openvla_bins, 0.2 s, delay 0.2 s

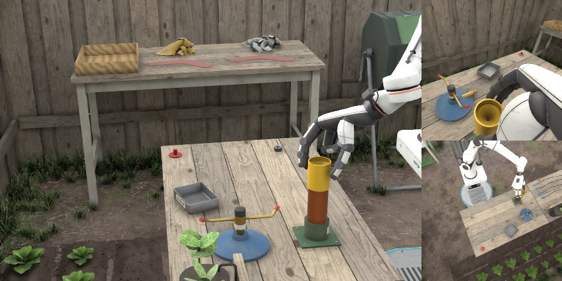R 288 68 1596, -34 94 4, -67 -27 69, 74, tips 22 18 177, 34 113 178, 9 114 178, -14 59 83, -31 58 75. Base. Camera 890, -3 -92 -38

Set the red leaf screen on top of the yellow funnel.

131 113 125 128 128 128 143 128 128 128 128 128 128 128 128 128 128 128 130 128 128 129 128 128 128
